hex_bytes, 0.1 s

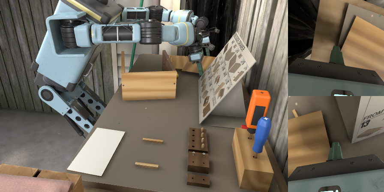R 306 500 1226, 28 96 -10, -33 0 -94, 0. L 423 504 1561, 29 96 -5, -16 -1 -99, 0. Base. Camera 551, 0 46 89, 100 0 0

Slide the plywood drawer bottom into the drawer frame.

800800800800800800FF07FB8167FE800800800FFF800800800
